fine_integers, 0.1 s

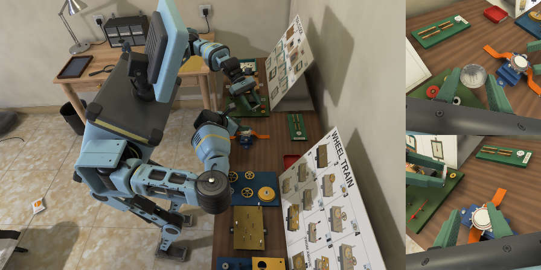R 459 102 935, 59 55 -59, 67 -74 -2, 44. L 503 230 930, 53 -62 -58, -77 -64 -1, 42. Base. Camera 525 -734 1747, -20 68 -71, 98 15 -13
45932,10221,93514,-23647,-9005,-11926,4416,50260,23002,92957,22594,-10694,11715,4173,0,0,0

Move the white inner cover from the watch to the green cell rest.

46571,9869,93113,-23643,-9010,-11919,3916,50249,22987,92957,22598,-10692,11704,3178,4,6,1
